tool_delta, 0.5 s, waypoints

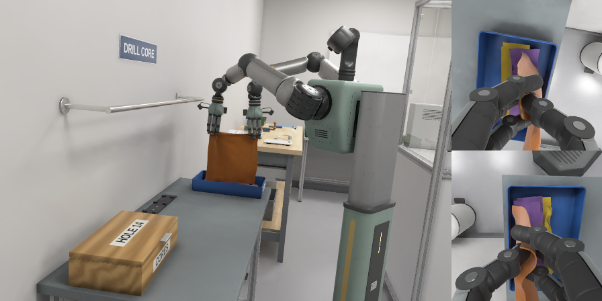R 163 258 1961, 8 100 -5, -9 -4 -99, 0, tips 0 -5 144, 23 -6 144, 0 10 150, -23 -5 144. L -44 257 1981, -7 100 -4, 10 5 99, 0, tips 0 3 144, 23 7 143, 0 -12 150, -23 2 144. Base. Camera 534, 1 17 98, 100 -7 0

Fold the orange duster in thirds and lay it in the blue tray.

R498528519497500500500t500511494i500500500m500485494r500499500 L499472520503500500500t500489494i500500500m500516493r500501499 B500500500
